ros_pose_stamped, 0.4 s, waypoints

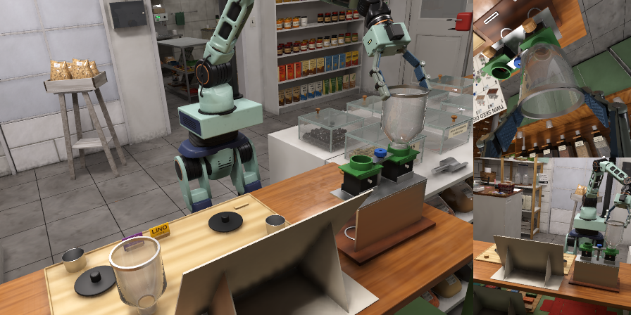R 688 201 393, 63 -20 -75, 30 95 0, 105. Base. Camera 1256 -618 647, -80 45 -41, 52 85 -8
pose: {position: {x: 0.6884, y: 0.2014, z: 0.3933}, orientation: {x: 0.140, y: 0.926, z: -0.055, w: 0.346}}
gripper: {position: 0.1045}
base: {forward: 0.0000, left: 0.0000, turn_left: 0.000}

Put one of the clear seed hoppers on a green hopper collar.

pose: {position: {x: 0.6874, y: 0.2023, z: 0.3822}, orientation: {x: 0.141, y: 0.926, z: -0.054, w: 0.346}}
gripper: {position: 0.0952}
base: {forward: 0.0000, left: 0.0001, turn_left: 0.000}
